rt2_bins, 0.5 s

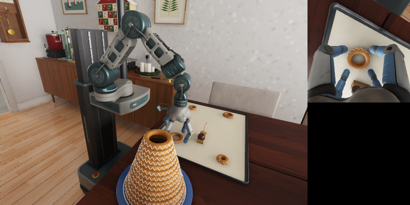R 467 -64 31, 0 0 -100, 28 96 0, 90, tips 0 -54 158, 54 0 158, 0 54 158, -54 0 158. Base. Camera 684 -660 478, -46 78 -41, 85 52 4

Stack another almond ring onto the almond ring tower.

0 129 129 122 128 128 128 171 128 136 127 122 128 127 128 121 127 135 128 127 128 128 128
